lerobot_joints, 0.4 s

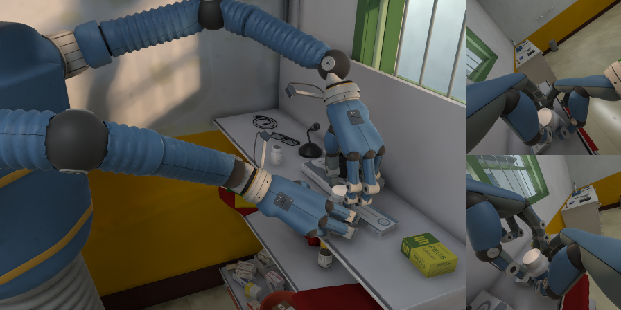R joints 92 -16 54 64 32 53 -2, 837 322 51, 47 67 -57, 82 -57 0, 57, tips 26 32 198, 42 115 200, 12 115 199, -19 69 90. L joints 110 40 53 68 -44 -43 -40, 844 330 124, -1 1 -100, -68 74 1, 67, tips 26 -27 198, 42 -120 200, 11 -120 199, -18 -66 99. Torso joints 366. Camera 968 -629 710, -36 81 -46, 92 40 -2
{"right_j1.pos": 91.9, "right_j2.pos": -16.4, "right_j3.pos": 53.9, "right_j4.pos": 63.9, "right_j5.pos": 31.5, "right_j6.pos": 53.2, "right_j7.pos": -2.0, "right_grip.pos": 37, "right_thumb_x.pos": 26.2, "right_thumb_y.pos": 31.7, "right_thumb_z.pos": 197.9, "right_index_x.pos": 42.2, "right_index_y.pos": 114.7, "right_index_z.pos": 199.9, "right_middle_x.pos": 11.6, "right_middle_y.pos": 114.6, "right_middle_z.pos": 199.4, "right_ring_x.pos": -18.7, "right_ring_y.pos": 68.8, "right_ring_z.pos": 90.3, "left_j1.pos": 109.5, "left_j2.pos": 39.8, "left_j3.pos": 53.5, "left_j4.pos": 67.9, "left_j5.pos": -43.6, "left_j6.pos": -43.4, "left_j7.pos": -40.0, "left_grip.pos": 44, "left_thumb_x.pos": 26.1, "left_thumb_y.pos": -26.9, "left_thumb_z.pos": 198.1, "left_index_x.pos": 42.2, "left_index_y.pos": -119.8, "left_index_z.pos": 199.7, "left_middle_x.pos": 10.6, "left_middle_y.pos": -119.7, "left_middle_z.pos": 199.2, "left_ring_x.pos": -18.3, "left_ring_y.pos": -65.6, "left_ring_z.pos": 99.1, "t1.pos": 366.4}

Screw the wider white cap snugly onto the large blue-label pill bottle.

{"right_j1.pos": 91.9, "right_j2.pos": -16.4, "right_j3.pos": 53.9, "right_j4.pos": 63.8, "right_j5.pos": 31.5, "right_j6.pos": 53.2, "right_j7.pos": -2.0, "right_grip.pos": 27, "right_thumb_x.pos": 28.4, "right_thumb_y.pos": 64.6, "right_thumb_z.pos": 190.9, "right_index_x.pos": 40.3, "right_index_y.pos": 97.0, "right_index_z.pos": 196.0, "right_middle_x.pos": 10.8, "right_middle_y.pos": 98.6, "right_middle_z.pos": 194.4, "right_ring_x.pos": -18.7, "right_ring_y.pos": 68.9, "right_ring_z.pos": 90.3, "left_j1.pos": 123.9, "left_j2.pos": 32.6, "left_j3.pos": 29.7, "left_j4.pos": 81.6, "left_j5.pos": -54.2, "left_j6.pos": -22.8, "left_j7.pos": 3.9, "left_grip.pos": 42, "left_thumb_x.pos": 26.4, "left_thumb_y.pos": -28.8, "left_thumb_z.pos": 198.1, "left_index_x.pos": 42.1, "left_index_y.pos": -120.3, "left_index_z.pos": 199.6, "left_middle_x.pos": 10.5, "left_middle_y.pos": -120.2, "left_middle_z.pos": 199.2, "left_ring_x.pos": -18.3, "left_ring_y.pos": -64.6, "left_ring_z.pos": 106.0, "t1.pos": 366.6}
